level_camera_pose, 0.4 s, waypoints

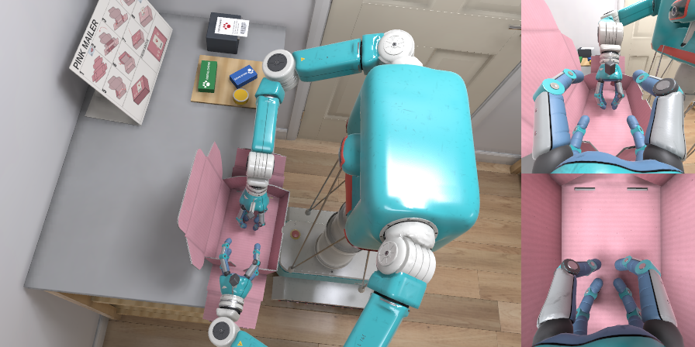R 32 1244 407, -9 88 -47, -59 33 74, 29, tips 0 -22 123, 22 0 123, 0 20 123, -20 0 123. L 7 1125 290, 17 10 98, 70 -71 -5, 90, tips 0 52 123, 51 0 123, 0 -52 123, -52 0 123. Base. Camera 2115, 4 91 41, 100 -5 0
R508811352491588453441533574029t500500500i500500500m500500500r500500500 L502781323517510598570429495090t500500500i500500500m500500500r500500500 B500500500

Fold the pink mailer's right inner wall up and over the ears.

R508813352491588454442533574046m500517504r483500504 L502783323517511598570429495090i501500500
